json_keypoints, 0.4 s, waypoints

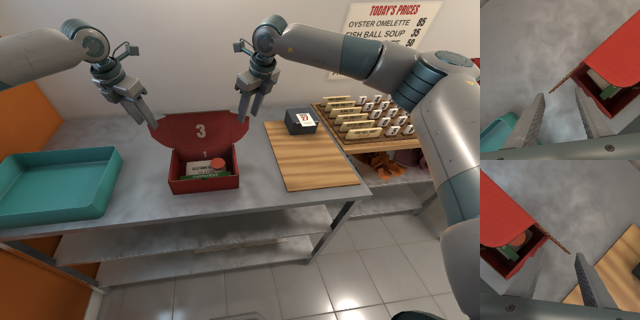R 715 -111 1036, 22 15 -97, 57 -82 0, 50. L 712 218 1039, 21 -14 -97, -56 -83 0, 50. Base. Head -7 46. Camera 138 -9 1428, 69 -9 -72, -13 -99 0
{"right": {"points": [688.5, -128.4, 1151.9, 694.4, -82.0, 1035.9, 734.6, -139.7, 1036.2]}, "left": {"points": [687.0, 234.7, 1155.3, 692.3, 188.9, 1039.0, 731.5, 247.1, 1039.1]}, "base": [0.0, 0.0, 0.000], "head": [-0.129, 0.801]}

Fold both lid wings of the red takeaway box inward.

{"right": {"points": [701.3, -116.7, 1105.1, 703.5, -69.9, 989.2, 743.7, -127.6, 988.0]}, "left": {"points": [700.4, 221.7, 1105.4, 702.7, 175.6, 989.2, 742.9, 233.2, 988.4]}, "base": [-0.1, 0.0, 0.000]}
